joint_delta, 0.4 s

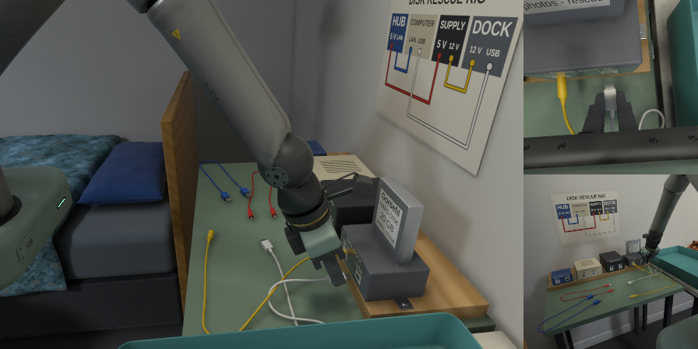R joints 15 45 3 102 19 11 -30, 644 -116 62, 41 0 -91, -1 -100 0, 15. Torso joints 529. Base. Camera 464 -546 455, 12 90 -43, 99 -13 1

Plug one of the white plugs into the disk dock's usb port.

R499502500496499502500485 B500500500
